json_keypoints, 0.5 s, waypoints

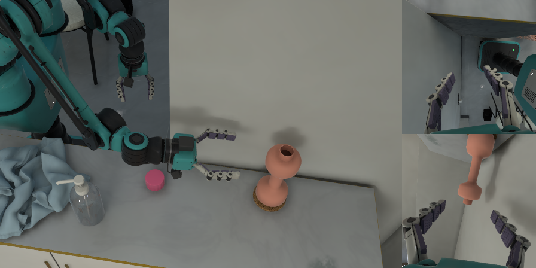R 755 -387 225, 98 16 -12, -16 99 0, 106. L 437 -133 114, 0 1 -100, -96 -26 0, 72. Camera 691 -1017 1156, -3 59 -81, 99 12 5
{"right": {"points": [637.6, -405.4, 239.3, 765.1, -449.0, 224.6, 745.3, -324.4, 224.5]}, "left": {"points": [436.6, -133.5, 233.8, 392.1, -144.8, 113.8, 481.0, -120.4, 113.9]}}

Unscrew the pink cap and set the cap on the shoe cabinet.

{"done": true}
